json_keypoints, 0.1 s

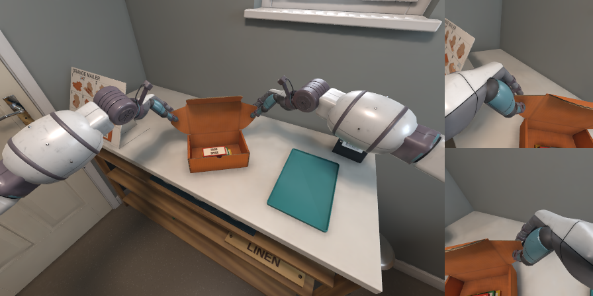R 877 -170 1054, 17 67 -72, 97 -24 0, 14, tips 22 40 153, 30 74 155, 6 74 155. L 846 172 1064, 30 -62 -72, -90 -43 -1, 16, tips 21 -39 154, 29 -75 155, 5 -74 155. Base. Head -2 42. Camera 193 -4 1464, 75 -3 -67, -4 -100 0
{"right": {"points": [857.2, -251.1, 1141.0, 860.5, -166.3, 1054.5, 893.6, -174.6, 1054.4], "thumb": [21.6, 39.5, 153.1], "index": [29.7, 73.8, 154.9], "middle": [5.7, 74.3, 154.6]}, "left": {"points": [809.4, 246.4, 1151.0, 829.5, 164.2, 1064.1, 861.8, 179.5, 1064.4], "thumb": [21.1, -38.7, 153.5], "index": [29.4, -75.5, 155.0], "middle": [5.5, -74.2, 154.8]}, "base": [0.0, 0.0, 0.000], "head": [-0.042, 0.729]}

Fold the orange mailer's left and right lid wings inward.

{"right": {"points": [856.7, -251.1, 1141.5, 864.0, -167.1, 1055.1, 889.2, -173.4, 1055.0], "thumb": [21.6, 43.5, 153.2], "index": [29.7, 67.8, 154.9], "middle": [5.7, 69.3, 154.6]}, "left": {"points": [808.8, 247.1, 1150.9, 833.2, 166.8, 1064.0, 857.0, 178.2, 1064.3], "thumb": [21.2, -44.1, 153.5], "index": [29.4, -68.9, 155.0], "middle": [5.5, -68.2, 154.8]}, "base": [-0.1, -0.1, 0.000]}
